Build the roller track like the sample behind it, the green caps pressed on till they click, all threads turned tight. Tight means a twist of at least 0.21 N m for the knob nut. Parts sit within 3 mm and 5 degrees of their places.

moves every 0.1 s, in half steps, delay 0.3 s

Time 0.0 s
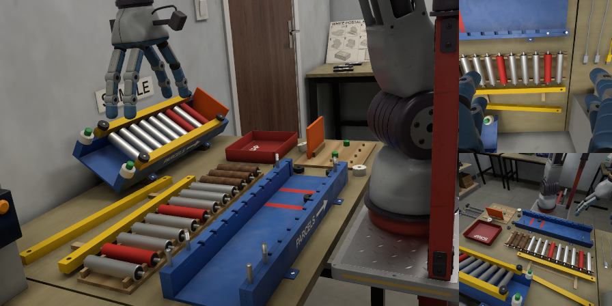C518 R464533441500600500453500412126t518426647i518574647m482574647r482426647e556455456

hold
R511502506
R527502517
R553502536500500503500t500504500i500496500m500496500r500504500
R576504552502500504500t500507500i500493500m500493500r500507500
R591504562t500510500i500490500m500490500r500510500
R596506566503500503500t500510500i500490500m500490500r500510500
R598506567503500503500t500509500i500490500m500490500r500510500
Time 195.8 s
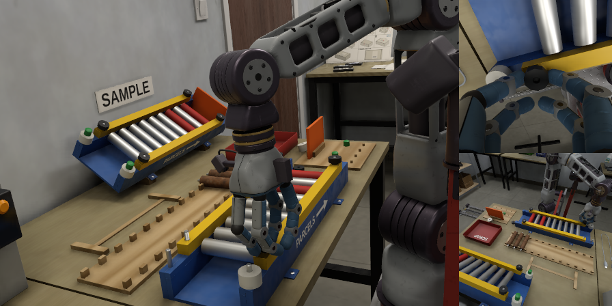C518 R507586405507600493570500572024t518481647i518521647m482511643r482490643e583505456

R505498511500402500500m500503500r500497500
R503498515500388500500t500498500i500504500m500504501r500496501
R500500517500382500500t500496500i500504500m500507502r500492502
R496500515500382500500t500497499i500502500m500508502r500491502
R492500513500382500500m500507502r500492502
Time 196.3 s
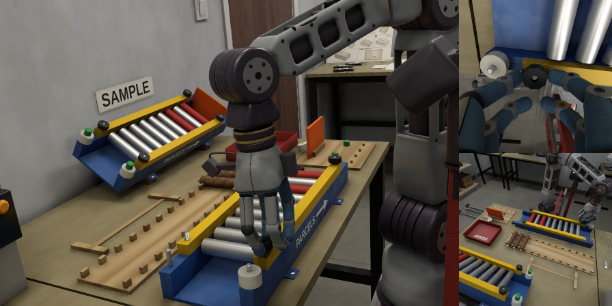C518 R509585408510600498516500599029t518478647i518523647m482514644r482487644e583505456

R491500511500380500500t501500500i500499500
R488500511500380500500m500503501r500497501
R486500507500380500500
R485500503500382500500t500501500
R484500501500382500500r500499500
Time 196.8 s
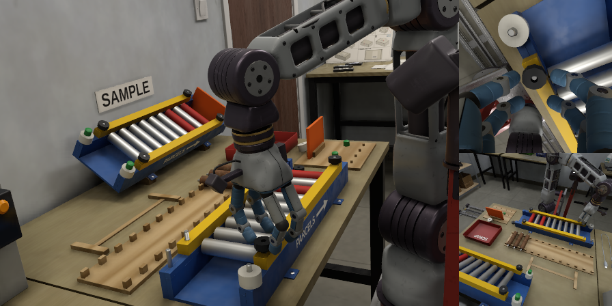C518 R507585412507600507422501563035t518475647i518525647m482523646r482477646e582505455

R484500498500382500500
R485502496500380500500
R489502491500380500500
R489500488500382500500
R491500487500382500500
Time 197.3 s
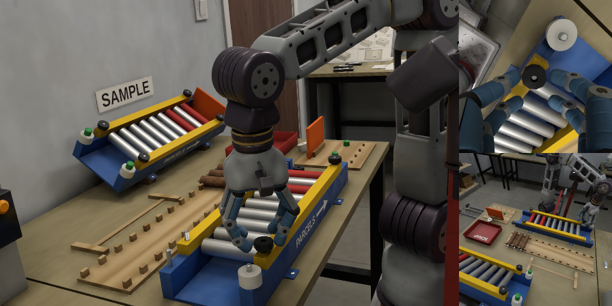C518 R503585412497600509407501464033t518475647i518525647m482524647r482476647e583505456

R494500487500382500500
R497500485500380500500
R502500484500380500500
R504500485500380500500
R508500487500382500500
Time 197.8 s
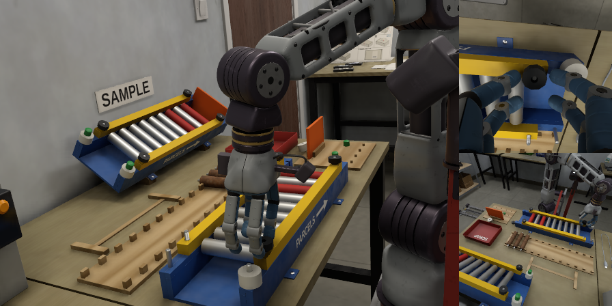C518 R500586409491600502484501401033t518475647i518525647m482524647r482475647e585504457

R509500489500382500500
R512502489500384500500
R512502492500392500500
R511504495500406500500t500502500i500498500m500498500r500502500
R509504499500430500500t500506500i500494500m500495500r500505500
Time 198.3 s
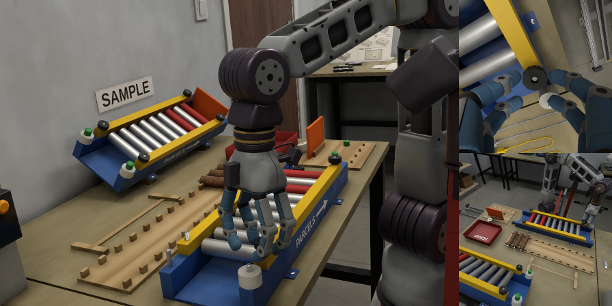C518 R502586405494600493577500436033t518475647i518525647m482524647r482475647e586505457

R506504498500452500500m500495500
R503502501500474500500t500501500i500495500m500495500r500505500
Rt500506498i500493498m500494498r500506498
Rt500514494i500482492m500484493r500516493
R500500500t500520491i500473487m500476488r500524488
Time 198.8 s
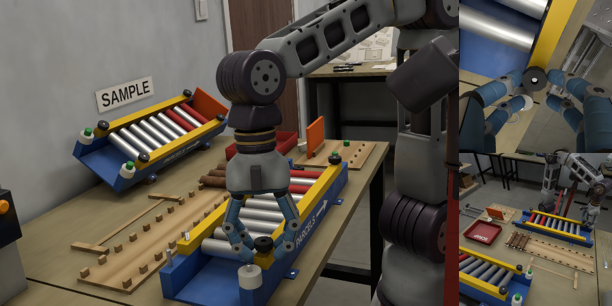C518 R505587404499600491600500496026t519479647i518521647m482520647r482480647e585504457

R500500500500504500500t500518492i500476489m500483492r500517492
R497498499500516500500t500518493i500476490m500491496r500509497
R496498501500532500500t500517494i500477491m500492498r500507498
R494498502500556500500t500514495i500481493m500496499r500504499
R491498504500578500500t500513496i500482493m500497499r500503499
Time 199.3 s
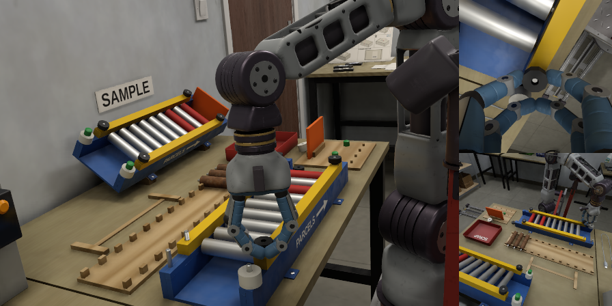C518 R505587404499600491600500496022t519480646i518519646m482506641r482494641e585505457

R489500505500598500500t500512496i500484494m500498499r500501500
R488500508500610500500t500511496i500485495m500499500r500500501
R490500509500618500500t500510497i500487496m500501501r500499501
R492500513500620500500r500499500
R495500513499620498500
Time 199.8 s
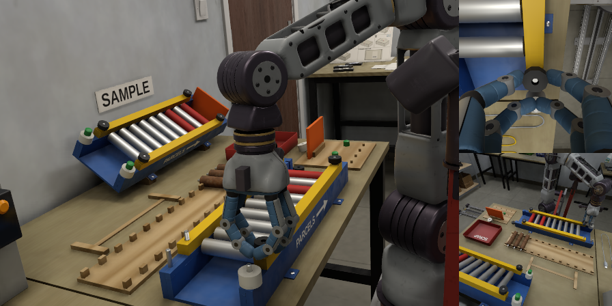C518 R502587405494600493579500438023t518480647i518519646m482506642r482493642e585504457

R497500517499620498500t500509497i500489496m500502500r500498500
R500500514500620500500t500508498i500490497m500503501r500497501
R503500515500618500500i500491497m500503501r500497501
R506500513500618500500i500490497
R509500513500620500500t500508497
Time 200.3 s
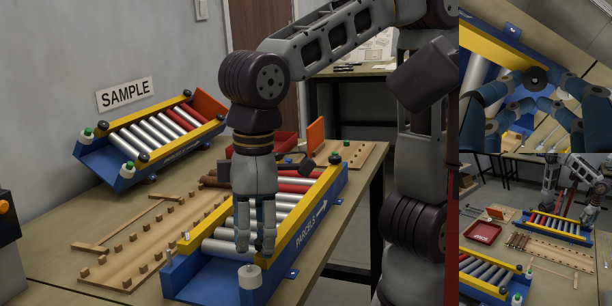C518 R501587409491600501486500401024t518480647i518520647m482508643r482491643e585505457

R511500509500620500500
R513500508500620500500
R515500504500620500500
R516500502500620500500t500510497i500488496m500498499r500502500
R515500497500620500500m500497499r500503499
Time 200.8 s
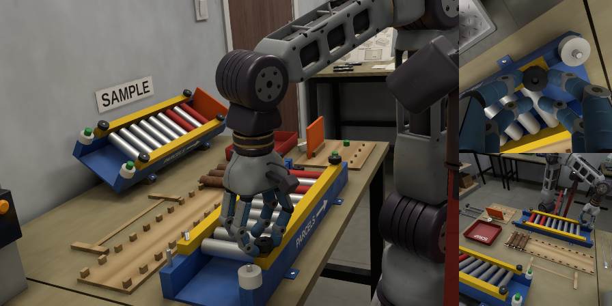C518 R503587412497600509407500462024t518479647i518520647m482510644r482489644e583505456

R514500495500620500500i500487496
R512500492500618500500i500488496
R510500491500618500500i500489496m500501500r500499500
R508500487500620500500t500509497i500491497m500502501r500498501
R507500486500620500500t500508497m500503501r500497501
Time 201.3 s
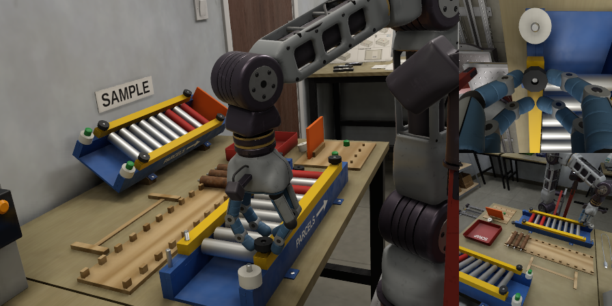C518 R507587412506600507421500561024t518479647i518519647m482508643r482491643e582505455

R503500486500620500500i500492497
R500500486500618500500
R497500488500608500500t500510497i500489497m500499500r500501500
R495500489500592500500t500512496i500487495m500496498r500504498
R497500492500570500500t500513496i500485495m500495498r500506498
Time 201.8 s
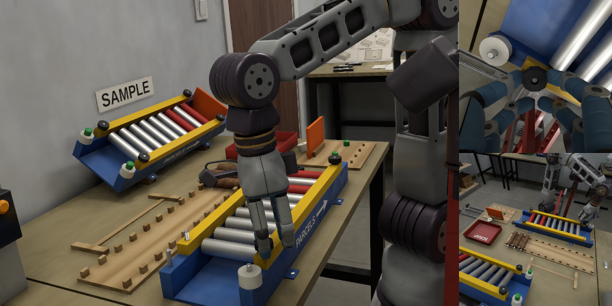C518 R509587408509600499513500599024t518479647i518519647m482510644r482489644e583505456

R497500495500546500500t500509497i500489496m500497499r500503499
R500498500500510500500t500503499i500496499m500501501r500499501
R502498503500478500500t500499500i500501500m500503501r500496501
R504496507500446500500t500499500m500503501r500496501
R504496509500422500500t500499500i500501500m500503501r500496501
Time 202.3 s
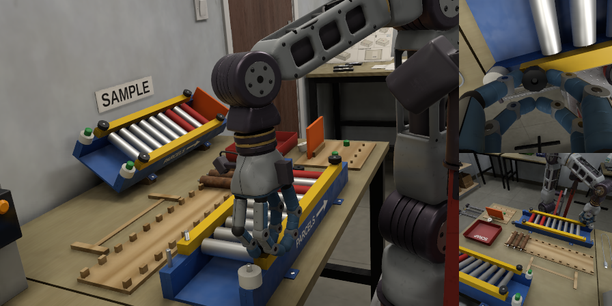C518 R508587406507600494569500572024t518479647i518519647m482507643r482492642e584505456

R503496512500402500500t500499500i500501500m500503501
R503498515500390500500t500497500i500503500m500504500r500496500
R500500514500384500500t500496500i500505500m500505500r500496500
R496500515500382500500i500503500
R492500513500380500500t500499500m500508502r500493502
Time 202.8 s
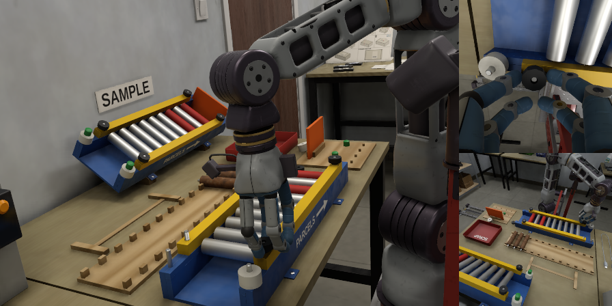C518 R509586408509600499515500599028t518477647i518521647m482511644r482488644e583505456

R491500511500380500500t500502500m500508502r500493502
R490500509500382500500m500507502r500493502
R486498507500382500500m500505501
R483498504500382500500r500497501
R484500501500382500500
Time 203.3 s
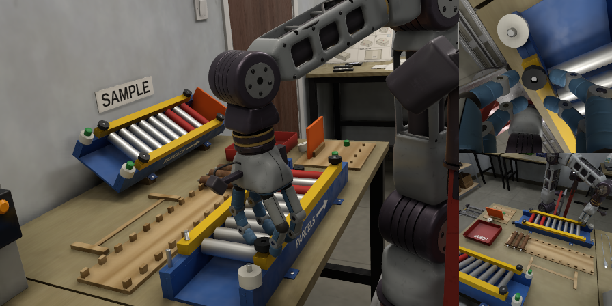C518 R507586412506600507422500563034t518475647i518525647m482520646r482480645e583505455

R486500497500382500500
R487500495500380500500
R487500492500380500500
R489500491500382500500
R491500487500382500500
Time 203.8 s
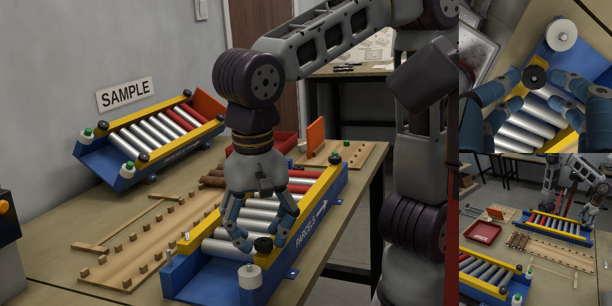C518 R503586412497600509406501465033t518476647i518525647m482524646r482476646e584505456

R495500486500382500500
R497500485500382500500
R500500486500382500500
R503500483500380500500
R507500486500380500500
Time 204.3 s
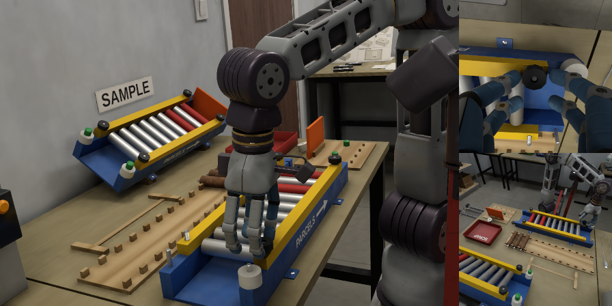C518 R501586409491600502483501401033t518476647i518525647m482524646r482476647e585505457

R509500489500382500500
R510500491500384500500
R512502492500392500500
R511504495500406500500t500503499i500498499m500499500r500502500
R509504499500430500500t500506499i500494499m500496500r500505500
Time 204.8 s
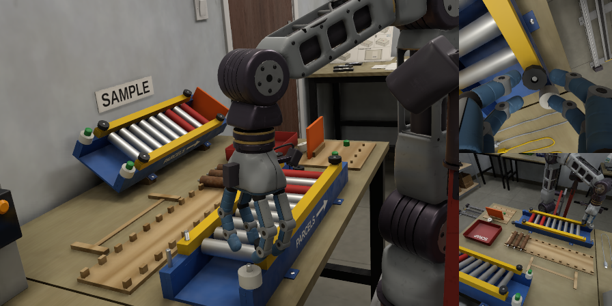C518 R502586405494600494576500435033t518476647i518525647m482524646r482476647e585505457

R507502500500452500500i500495500
R504500499500476500500t500499500i500496500m500496500r500505500
Rt500505498i500494498m500495498r500506498
Rt500516494i500480492m500481492r500520492
R500500500500500500500t500526489i500468484m500469485r500531484
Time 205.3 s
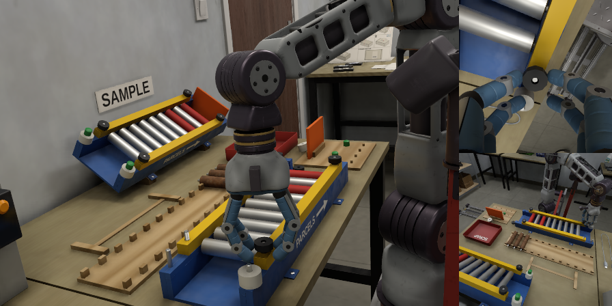C518 R504587404499600491600500495026t518479647i518521647m482521646r482480647e585504457

R500500500500502500500t500527488i500466482m500471485r500528484
R497500499500514500500i500467483m500481490r500518490
R496500501500532500500t500523490i500471486m500485493r500515492
R494500502500556500500t500520492i500474489m500489495r500512495
R491500504500578500500t500514495i500482493m500496499r500504499
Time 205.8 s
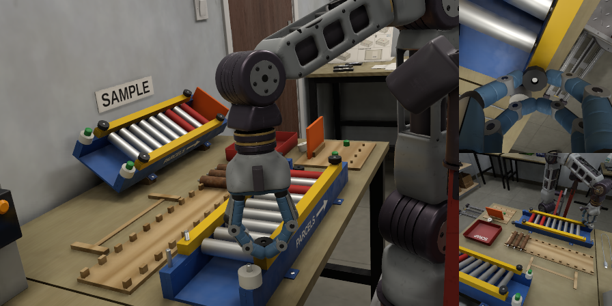C518 R504587404499600491600500495022t518480646i518519646m482506640r482495641e585505457

R489500505500598500500t500508498i500491497m500505502r500496502
R488500508500610500500t500507498i500492498m500505502r500495502
R490500509500618500500t500507498i500492498m500505502
R492500513500620500500i500492498r500497501
R495500513500620500500
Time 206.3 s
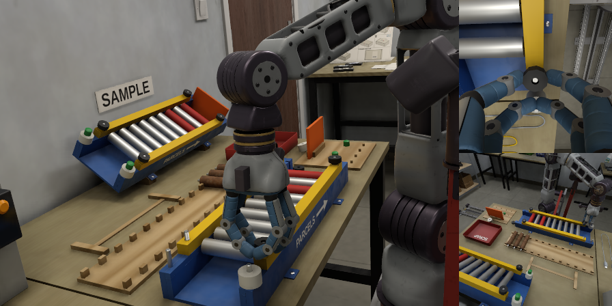C518 R502587405494600493578500437024t518480647i518520646m482508642r482493643e585504457

R497500514500618500500t500509497i500490497m500499500r500501500
R500502514500618500500
R503502515500620500500t500510497i500488496m500496499r500503499
R507500514500620500500t500511496i500486495m500496498r500504498
R509500513500620500500t500512496i500485495m500495498r500505498
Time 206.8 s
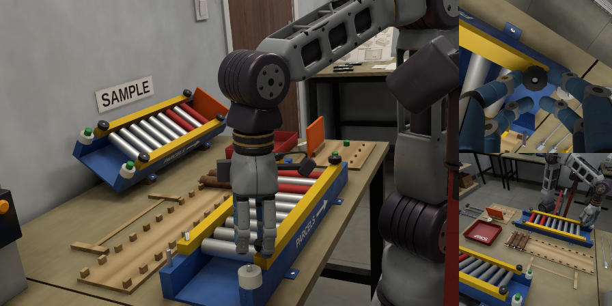C518 R501587409491600502486501401024t518480647i518520646m482511644r482490644e585505457

R511500509500618500500t500512496
R512500507500618500500r500502499
R515500504500620500500t500511496i500486495m500499499
R516500502500620500500i500487496m500499500r500501500
R513500498500620500500t500510497i500488496m500501500r500499500
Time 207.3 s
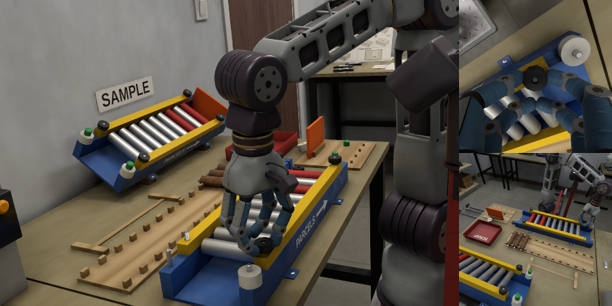C518 R503587412497600509407501462024t518480647i518519646m482507642r482494642e583505456

R514500495500620500500
R512500492500620500500
R510500491500618500500i500489496
R508500487500618500500
R505500487500618500500t500511496i500488496m500499500r500501500
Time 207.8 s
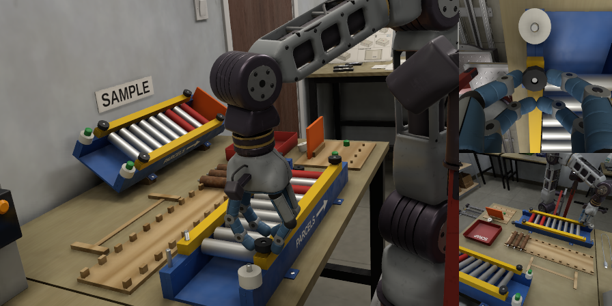C518 R507587412506600507421501562024t518479647i518519646m482508643r482493642e582505455

R503500486502620499500
R500500486500618500500
R498500487500608500500
R498500489500592500500
R496500493500570500500
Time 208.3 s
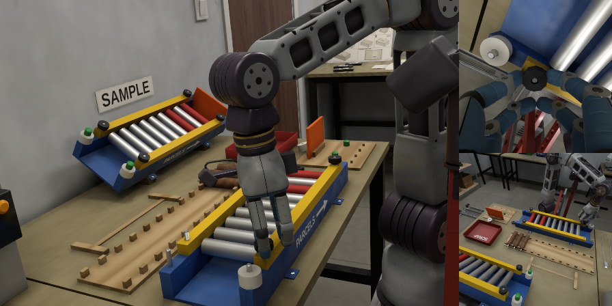C518 R509587408510600499513500599024t518479647i518519646m482508643r482493642e583505456

R497500495500546500500t500508497i500491497
R500500500500512500500t500503499i500497499
R502498503500478500500t500499500i500501500m500501500r500499500
R504496507500446500500
R506496508500424500500i500501500m500502500r500498500
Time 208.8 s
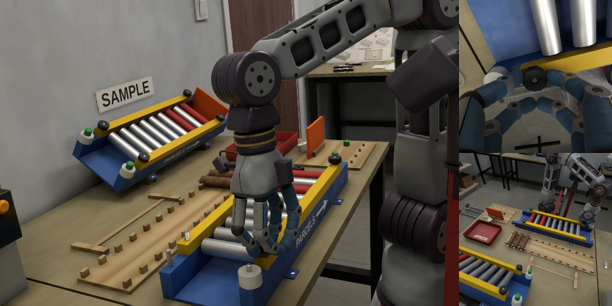C518 R508587406507600493569500572024t518479647i518520646m482508643r482493643e584505456

R503498512500404500500t500499500i500501500
R503498515500392500500t500497500i500503500m500504500r500496500
R498500516500386500500t500495500i500504500m500504501r500496501
R497500514500384500500
R492500513500382500500t500499500i500501500m500508502r500492502
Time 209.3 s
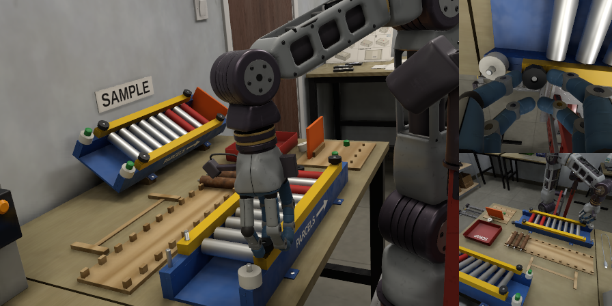C518 R509586408509600498516500599028t518477647i518521646m482510643r482491643e583505456

R491498511500382500500t500502499m500509502r500490502
R488500511500384500500m500509502r500490502
R488500508500384500500t500502500m500506502r500493502
R486500505500384500500
R484500501500384500500m500502501r500498501
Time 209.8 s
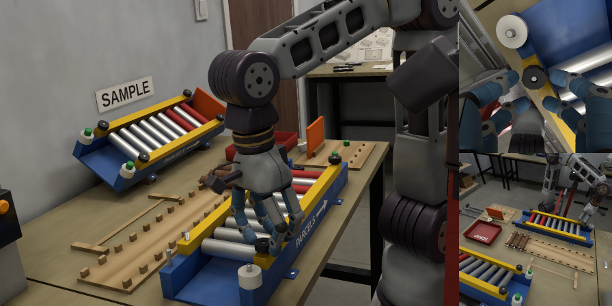C518 R507586412507600507424501565034t518474647i518524646m482519645r482482645e582505455

R484500498500384500500
R485500496500384500500r500499500
R487500492500384500500
R489500491500384500500
R492500488500382500500
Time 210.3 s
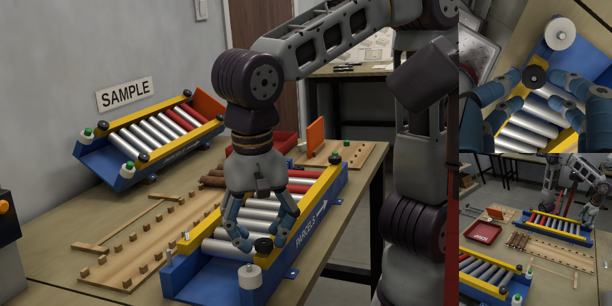C518 R503586412498600509405501470032t518476647i518524646m482524647r482476646e583505456

R494500487500382500500
R496500483500384500500
R499500484500384500500
R502500484500384500500
R505500487500384500500
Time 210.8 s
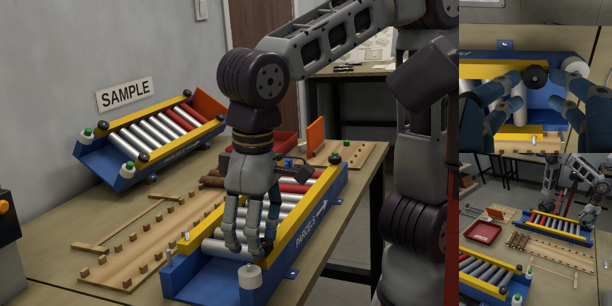C518 R501586409491600503477501403032t518476647i518524646m482524647r482476646e585505457

R509498489499384498500
R510500491499384498500
R512502492498394501500
R510504493498410501500t500502500i500499500m500498500r500501500
R508502497500432500500t500505500i500495500m500495500r500504500
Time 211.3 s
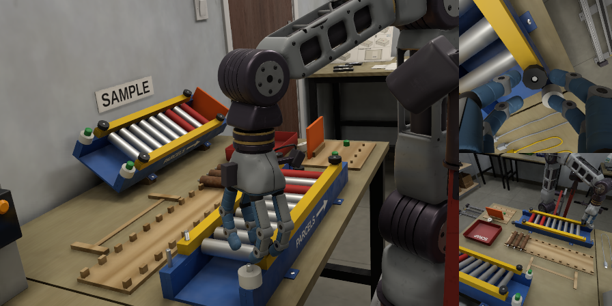C518 R502586406494600494570500429032t518476647i518524646m482524647r482476646e585504457

R506502498500452500500t500505500
R504502499500474500500t500505500i500495500m500495500r500504500
Rt500502499i500499500m500499500r500501500
Rt500512496i500485495m500486495r500513496
Rt500520491i500473488m500475488r500525489
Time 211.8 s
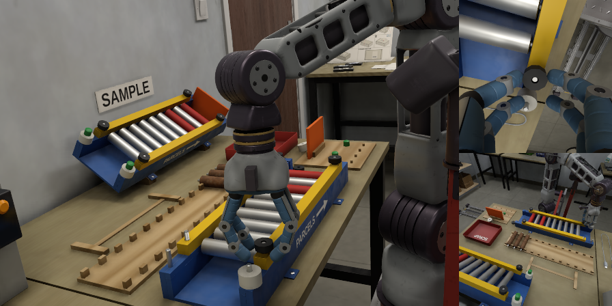C518 R504586404499600491599500485027t518479647i518522647m482520647r482479646e585504457

R500500500500504500500t500523490i500470486m500474487r500526487
R497500499500516500500t500521492i500472488m500485493r500516493
R496500501500532500500t500519493i500476490m500491497r500509497
R494500502500554500500t500516494i500478492m500494498r500507498
R491500504500576500500t500514495i500481493m500496499r500504499
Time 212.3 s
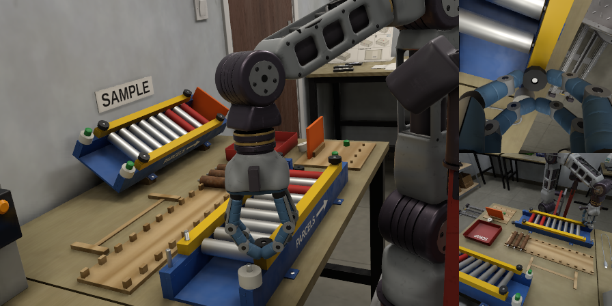C518 R504587405499600491599500485023t519481646i518520646m482504641r482494641e585505457

R489500505500596500500t500512496i500484494m500499499r500501499
R488500508500608500500t500510497i500486496m500501501r500499500
R491500511500614500500t500509497i500488496m500503501r500497500
R492500513500616500500t500507498i500491498m500505502r500495502
R496500515500618500500t500506498i500493498m500506502r500495502
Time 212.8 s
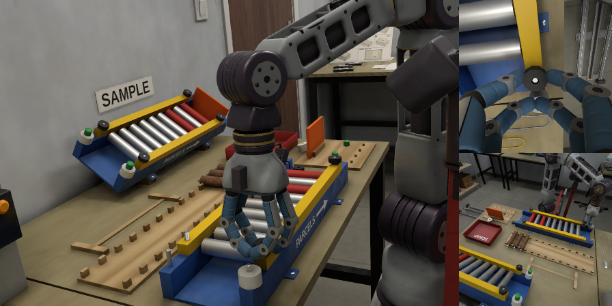C518 R502587406494600494572500431024t518480647i518520646m482506642r482492643e585505457

R498500516500618500500m500505502r500495502
R500502514500618500500i500491497m500502500r500499500
R505502514500616500500t500508497i500489496m500498499r500502499
R506500513500616500500i500489497
R509500510500616500500t500511497i500487496m500495499r500505499
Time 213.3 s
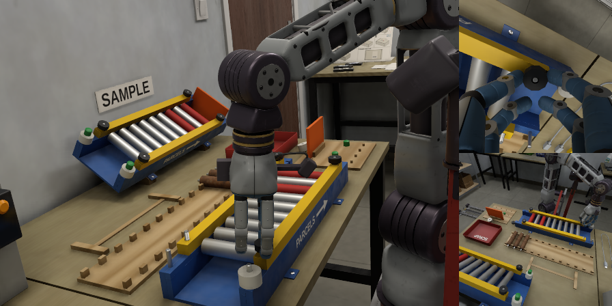C518 R501587409491600502478500402025t518480647i518521647m482512645r482486645e585505457

R513500508500618500500t500508498i500491497m500499500r500501500
R514500507500618500500t500509497i500490497m500499500r500501500
R514500503500618500500t500507498i500493498m500503501r500497501
R514500500500616500500t500505499i500495499m500505502r500495502
R515500497500616500500
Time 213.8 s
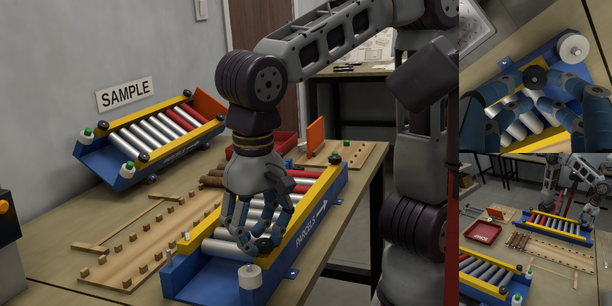C518 R503587412497600509405500468024t518480647i518520646m482508643r482490643e583505456

R513500494500618500500t501506498m500503501
R510502491500618500500i500494498m500501500r500499500
R509500489500616500500
R508500487500616500500
R505500487500618500500t500507497i500494498m500499499r500501499
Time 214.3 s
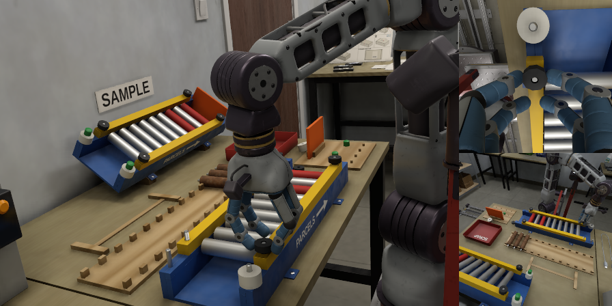C518 R507587412506600507423500564024t518479647i518520647m482513645r482485645e582505455

R503500486500618500500i500493498
R500500486500614500500t500507498i500494498m500499500r500501500
R497500488500604500500t500509497i500490497m500496499r500504499
R495500489500592500500t500512496i500486495m500492497r500507497
R496500493500570500500t500508498i500491498m500499500r500501500
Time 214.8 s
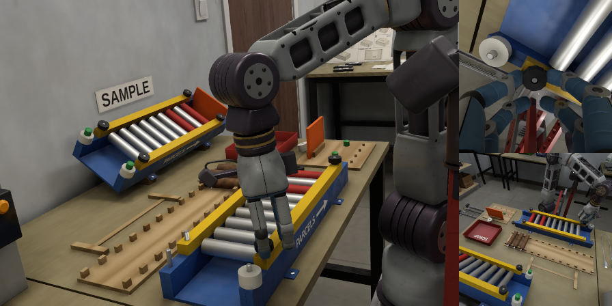C518 R509587408510600499515500599024t518480647i518520646m482512644r482486644e583505456

R497500495500544500500t500505499i500495499m500502501r500498501
R500498500500510500500t500502499i500498499m500503501r500497501
R502498503500478500500t500500499i500500499
R504498507500448500500t500499500i500501500m500501500r500499500
R504496509500424500500m500502500r500498500
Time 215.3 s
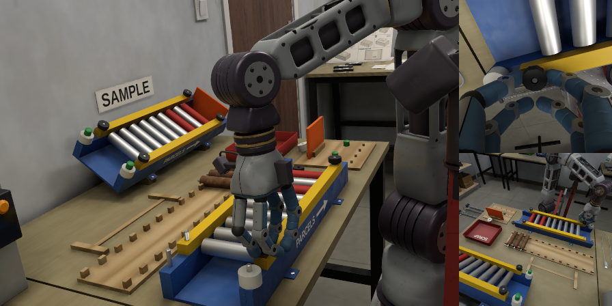C518 R508587406507600494569500572024t518480647i518520647m482510644r482489644e583505456

R503496512500404500500t500499500i500501500
R502498513500392500500t500498499i500503499m500504500r500496500
R500500514500386500500t500496499i500504500m500505500r500496500
R497500514500384500500t500497500i500502500m500506501r500494501
R495500513500384500500t500499500i500501500m500508502r500493502
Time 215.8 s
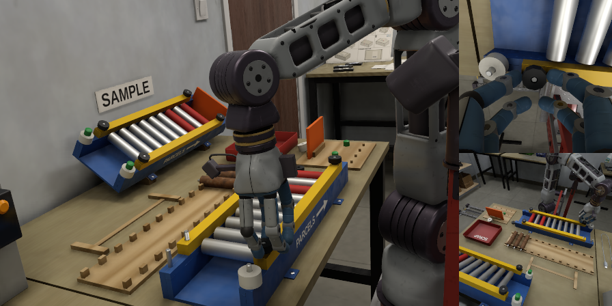C518 R509586408510600498517500599028t518477647i518521647m482512644r482486644e583505456

R491500511500384500500t500501500m500508502r500494502
R488500511500384500500r500495502
R486500507500384500500t500501500m500504501r500497501
R486500505500384500500
R485500503500384500500
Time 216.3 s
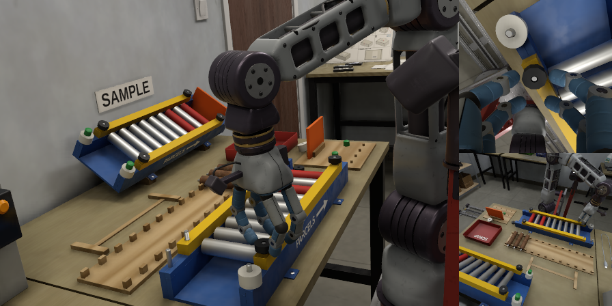C518 R507586412507600507425500566033t518474647i518524646m482521646r482478646e582505455

R486500500500386500500
R485500496500386500500
R487500492500384500500
R489500491500384500500
R492500488500384500500
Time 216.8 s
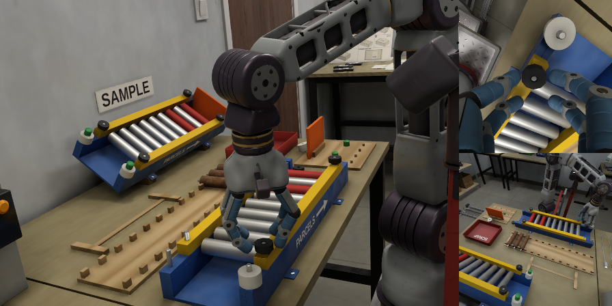C518 R503586413498600509404501471033t518475647i518524646m482524646r482476647e583505456

R493500486500384500500
R494500484500384500500
R498500487500384500500
R503498486500384500500
R505498487500384500500
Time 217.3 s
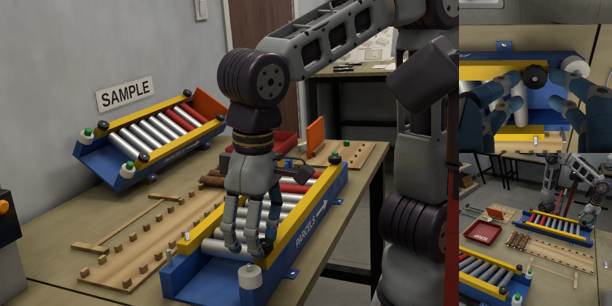C518 R500586409491600503474501403033t518475647i518524646m482524646r482476647e585505457

R508500487500384500500
R511500488500384500500
R512500489500384500500
R513500494500386500500
R513502498500396500500
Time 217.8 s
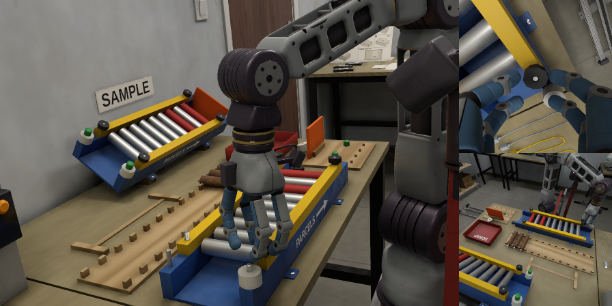C518 R502586406493600494569500427033t518475647i518524646m482524646r482476647e585505457

R512504499500410500500t500502500i500499500m500499500r500502500
R510504501500432500500t500505500i500496500m500495500r500505500
R507504500500454500500t500505500
R503502501500476500500t500505500i500496500m500495500r500505500
Rt500500499i500499500
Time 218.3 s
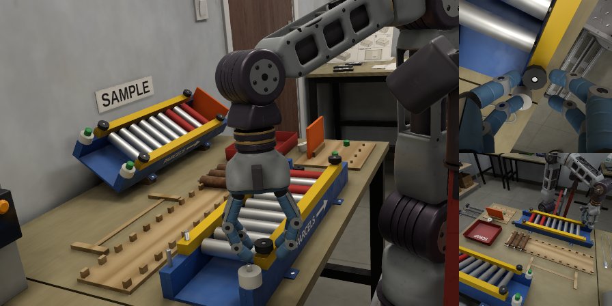C518 R505587404501600491600500508031t518476647i518524646m482524646r482477647e585505457

R500500500t500510496i500486495m500487495r500513495
Rt500519492i500473488m500475488r500525488
R500500500500502500500t500526488i500465482m500469482r500532482
R497500499500514500500t500527487i500464481m500476486
R496500498500532500500t500528487i500462480m500477487r500523487
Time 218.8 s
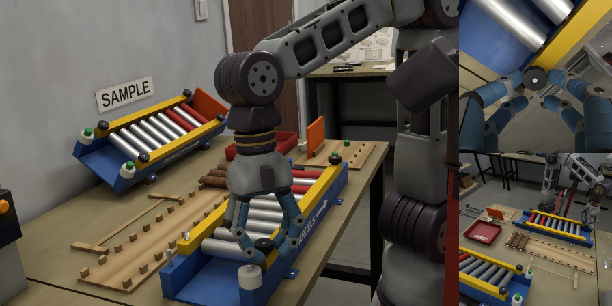C518 R506587405502600491597500523024t518480646i518520646m482512644r482488644e584505457

R493500500500558500500
R491498501500578500500t500522491i500469486m500484492r500516492
R488498503500598500500t500518493i500474489m500489495r500512494
R486500505500612500500t500514495i500480493m500494498r500506497
R486500507500620500500t500513495i500482493m500495498r500505498
